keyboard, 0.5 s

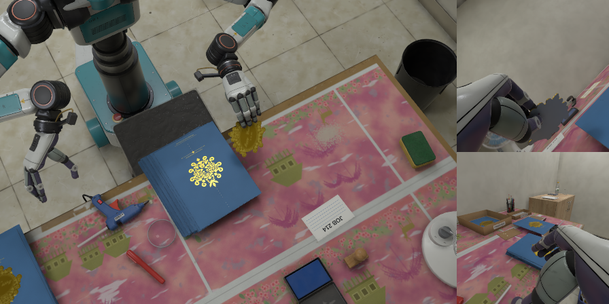R -417 1175 413, 34 78 -53, -69 -17 -70, 78, tips 14 1 122, 21 94 122, 4 94 123, -13 94 119, -28 94 102. L 40 1227 611, 34 59 -73, -10 80 60, 0, tips 16 -44 121, 21 -58 122, 4 -54 123, -13 -52 120, -28 -54 107. Camera 1365, 0 92 39, 100 0 0

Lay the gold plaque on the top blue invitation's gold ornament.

R> x1 L> a81 f4 s66 i3 e3 j1
